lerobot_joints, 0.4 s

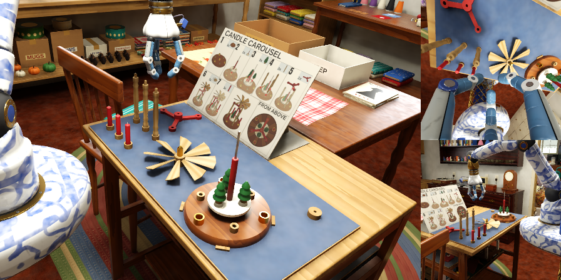R joints -64 35 -53 89 22 73 105, 483 202 236, -3 -12 -99, -10 -99 12, 30, tips 0 -23 146, 20 12 147, -20 12 147. Torso joints 518. Base. Camera 82 -640 606, 48 70 -52, 85 -52 9
{"j1.pos": -64.1, "j2.pos": 34.9, "j3.pos": -52.6, "j4.pos": 88.7, "j5.pos": 21.7, "j6.pos": 73.3, "j7.pos": 105.2, "grip.pos": 21, "thumb_x.pos": 0.0, "thumb_y.pos": -23.3, "thumb_z.pos": 146.4, "index_x.pos": 19.5, "index_y.pos": 11.7, "index_z.pos": 146.7, "middle_x.pos": -19.8, "middle_y.pos": 11.8, "middle_z.pos": 146.8, "t1.pos": 517.8, "forward.pos": 0.0, "left.pos": 0.0, "turn_left.pos": 0.0}

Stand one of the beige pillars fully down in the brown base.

{"j1.pos": -67.7, "j2.pos": 38.6, "j3.pos": -48.8, "j4.pos": 78.5, "j5.pos": 27.9, "j6.pos": 76.3, "j7.pos": 109.6, "grip.pos": 21, "thumb_x.pos": 0.0, "thumb_y.pos": -23.3, "thumb_z.pos": 146.4, "index_x.pos": 19.6, "index_y.pos": 10.9, "index_z.pos": 146.9, "middle_x.pos": -19.8, "middle_y.pos": 11.7, "middle_z.pos": 146.8, "t1.pos": 517.7, "forward.pos": 0.0, "left.pos": -0.1, "turn_left.pos": 0.0}
